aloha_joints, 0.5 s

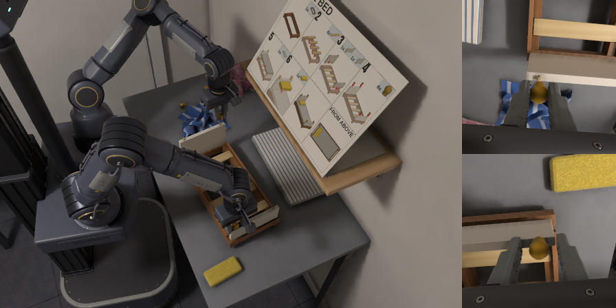R joints -10 27 -26 100 -10 51 65, 456 -306 882, 0 0 -100, -95 -31 0, 38. L joints 9 48 57 86 -53 85 -15, 478 53 962, 0 0 -100, -95 -31 0, 19. Torso joints 461. Base. Camera 320 -866 2019, 12 58 -81, 98 -20 1
[0.157, 0.838, 0.996, 1.510, -0.933, 1.490, -0.254, 0.17, -0.177, 0.477, -0.451, 1.746, -0.178, 0.885, 1.143, 0.34, 0.461, 0.000, 0.000, 0.000]

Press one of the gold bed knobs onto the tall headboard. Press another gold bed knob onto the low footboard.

[0.158, 0.837, 0.996, 1.510, -0.933, 1.489, -0.254, 0.00, -0.220, 0.420, -0.458, 1.727, -0.195, 0.968, 1.165, 0.34, 0.461, 0.000, 0.000, 0.000]
